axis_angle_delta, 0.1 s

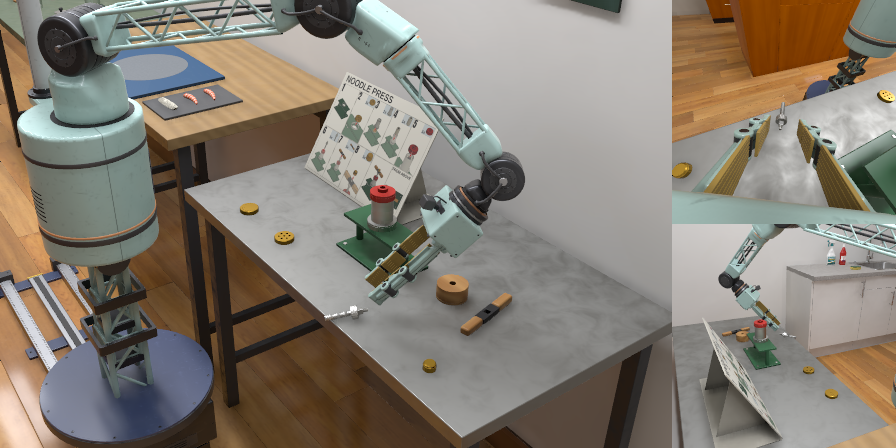R 356 -723 81, -61 34 -71, 50 86 -2, 55. Camera -496 -1828 1030, 48 72 -50, 83 -56 -1

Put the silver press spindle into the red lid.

position: -0.9 0.3 -1.6; rotation: 0.46 0.00 0.89 2.3
